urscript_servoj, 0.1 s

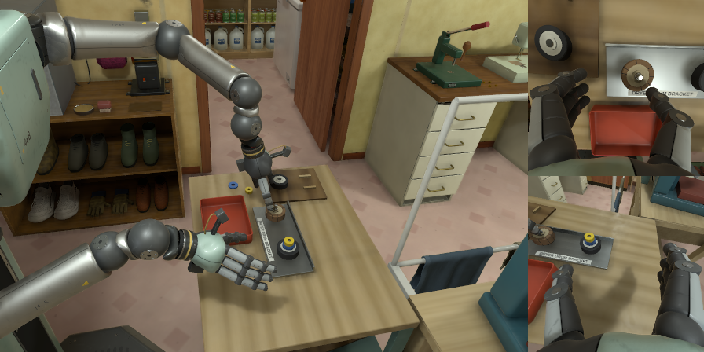R joints -19 6 -22 129 24 -45 68, 524 -145 124, 88 7 -47, 17 -97 17, 126, tips 0 -76 145, 23 74 147, 0 74 147, -23 74 147. L joints 83 25 -98 85 -71 -19 -125, 618 114 84, 27 1 -96, -6 -100 -2, 86, tips 0 55 145, 23 -49 147, 0 -49 147, -23 -48 146. Torso joints 830. Base. Camera 397 -691 769, 20 77 -60, 97 -22 4
servoj([-0.3305, 0.0963, -0.3756, 2.2487, 0.4151, -0.7851, 1.1859]) # right
rq_move(0) # right
set_thumb([0.000, -0.076, 0.145]) # right
set_index([0.023, 0.074, 0.147]) # right
set_middle([0.000, 0.074, 0.147]) # right
set_ring([-0.023, 0.074, 0.147]) # right
servoj([1.4562, 0.4286, -1.7090, 1.4899, -1.2429, -0.3277, -2.1742]) # left
rq_move(81) # left
set_thumb([0.000, 0.055, 0.145]) # left
set_index([0.023, -0.049, 0.147]) # left
set_middle([0.000, -0.049, 0.147]) # left
set_ring([-0.023, -0.048, 0.146]) # left
set_torso([0.830])
set_base([0.000, 0.000, 0.0000])

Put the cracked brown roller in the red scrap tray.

servoj([-0.3310, 0.0970, -0.3752, 2.2488, 0.4135, -0.7849, 1.1877]) # right
set_thumb([0.000, -0.075, 0.145]) # right
servoj([1.4509, 0.3587, -1.7060, 1.4045, -1.2179, -0.3073, -2.2155]) # left
rq_move(89) # left
set_thumb([0.000, 0.050, 0.144]) # left
set_middle([0.000, -0.048, 0.146]) # left
set_base([0.000, 0.000, -0.0002])
